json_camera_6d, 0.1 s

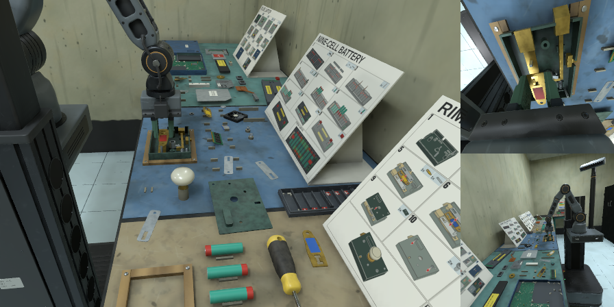R -175 -60 813, -4 86 51, 99 -4 15, 26. Base. Camera 1225, 4 -86 -51
{"arm": {"position": [-0.175, -0.060, 0.813], "rotation": [-0.152, -0.513, 0.845, 0.987, -0.040, 0.153], "gripper": 0.026}, "base": [0.000, 0.000, 0.000]}

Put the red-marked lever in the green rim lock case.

{"arm": {"position": [-0.176, -0.061, 0.816], "rotation": [-0.152, -0.513, 0.845, 0.987, -0.041, 0.153], "gripper": 0.000}, "base": [0.000, 0.000, 0.000]}
